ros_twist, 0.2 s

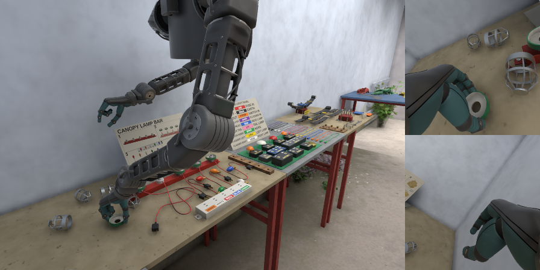R 318 -273 327, 57 10 -81, 80 15 58, 16, tips 15 25 125, 15 69 126, 7 44 74, -10 40 66. L 348 -27 25, -1 -1 -100, -70 71 0, 52, tips 15 -12 125, 23 -79 126, 6 -79 126, -10 -41 57. Base. Camera 395 772 588, -43 -84 -32, -89 46 -2

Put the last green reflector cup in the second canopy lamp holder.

right_twist: {linear: {x: 0.000, y: 0.000, z: 0.000}, angular: {x: 0.00, y: 0.00, z: 0.00}}
right_gripper: {position: 0.016}
right_thumb: {thumb_x: 0.000, thumb_y: 0.000, thumb_z: 0.000}
right_index: {index_x: 0.000, index_y: 0.000, index_z: 0.000}
right_middle: {middle_x: 0.000, middle_y: 0.000, middle_z: 0.000}
right_ring: {ring_x: 0.000, ring_y: 0.000, ring_z: 0.000}
left_twist: {linear: {x: -0.046, y: -0.031, z: 0.105}, angular: {x: 0.01, y: 0.00, z: -0.13}}
left_gripper: {position: 0.037}
left_thumb: {thumb_x: 0.000, thumb_y: 0.000, thumb_z: 0.000}
left_index: {index_x: 0.000, index_y: 0.000, index_z: 0.000}
left_middle: {middle_x: 0.000, middle_y: 0.000, middle_z: 0.000}
left_ring: {ring_x: 0.000, ring_y: 0.000, ring_z: 0.000}
cmd_vel: {linear: {x: 0.000, y: 0.000}, angular: {z: 0.00}}
